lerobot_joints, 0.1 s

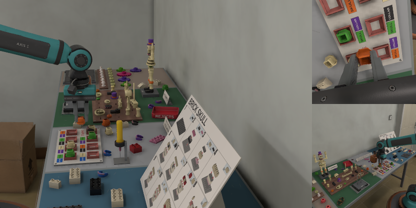R joints -17 -19 128 -1 71 -73, 432 113 77, 0 -1 -100, -100 -1 0, 24. Base. Camera 591 -1406 641, 7 94 -32, 100 -7 0
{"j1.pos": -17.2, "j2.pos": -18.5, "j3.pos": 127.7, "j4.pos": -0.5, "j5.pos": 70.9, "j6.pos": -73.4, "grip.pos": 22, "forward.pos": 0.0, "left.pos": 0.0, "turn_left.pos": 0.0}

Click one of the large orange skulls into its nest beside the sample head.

{"j1.pos": -22.4, "j2.pos": -20.5, "j3.pos": 131.4, "j4.pos": 0.0, "j5.pos": 69.2, "j6.pos": -72.3, "grip.pos": 0, "forward.pos": -0.1, "left.pos": -0.2, "turn_left.pos": 0.0}
